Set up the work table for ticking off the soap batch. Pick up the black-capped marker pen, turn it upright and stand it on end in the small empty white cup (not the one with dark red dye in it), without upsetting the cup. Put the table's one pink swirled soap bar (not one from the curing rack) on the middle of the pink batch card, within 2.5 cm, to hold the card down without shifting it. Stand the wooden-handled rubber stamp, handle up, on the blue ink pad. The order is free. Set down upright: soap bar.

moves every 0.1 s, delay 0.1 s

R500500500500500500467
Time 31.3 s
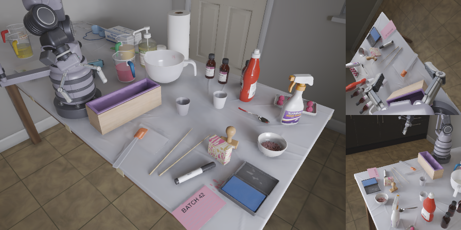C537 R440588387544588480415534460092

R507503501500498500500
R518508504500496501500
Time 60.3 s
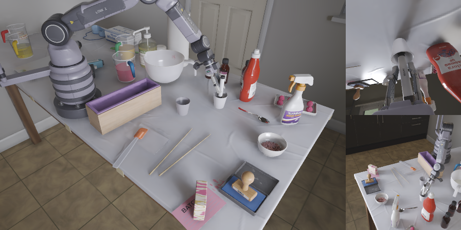C537 R548636472546584471556499583033

hold
hold
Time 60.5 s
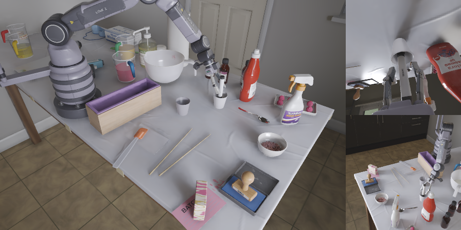C537 R548636472546584471556499583044

hold
R498495502
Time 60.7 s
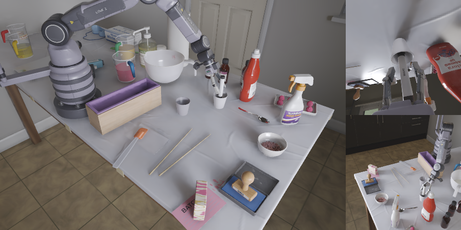C537 R548636472546584471556499583044

R493487504
R491478506
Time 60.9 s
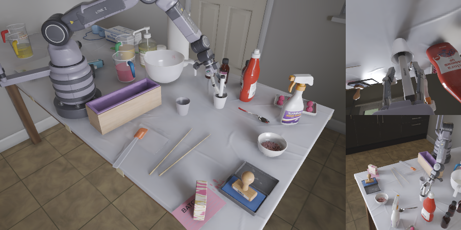C537 R547634473546584471556499583044

R491470506
R493466505
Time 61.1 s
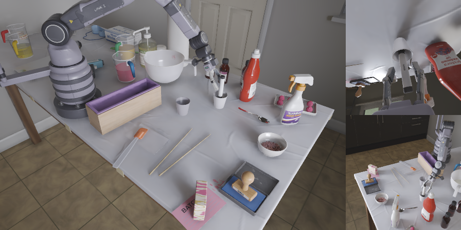C537 R545629474546584471556498583044

R495467503
R498471501
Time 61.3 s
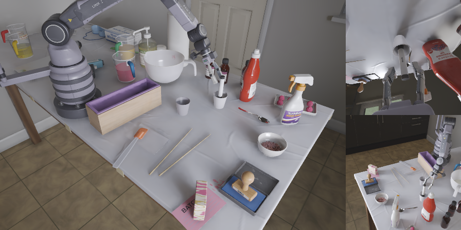C537 R544623475546584471556498583044

R499476500
R500484500
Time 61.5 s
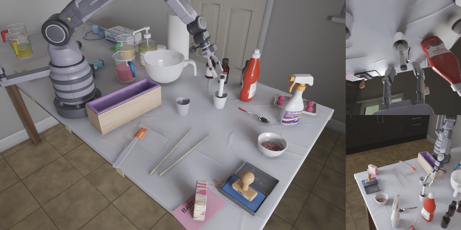C537 R543617475546584471556499583044

R500493500
hold
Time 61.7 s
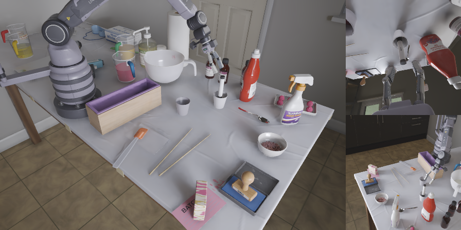C537 R543613475546584471556499583044

hold
hold
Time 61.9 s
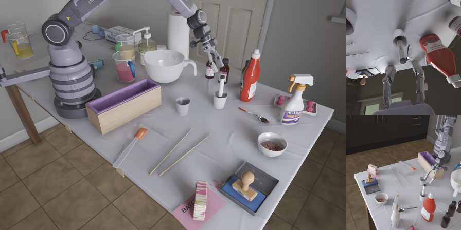C537 R543612475546584471556499583044

hold
hold
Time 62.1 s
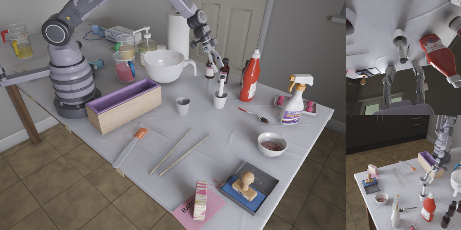C537 R543612475546584471556499583044

hold
hold
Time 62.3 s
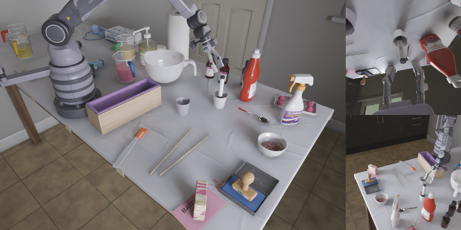C537 R543612475546584471556499583044

hold
hold
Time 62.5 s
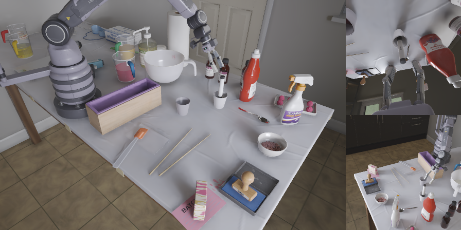C537 R543612475546584471556499583044

hold
hold
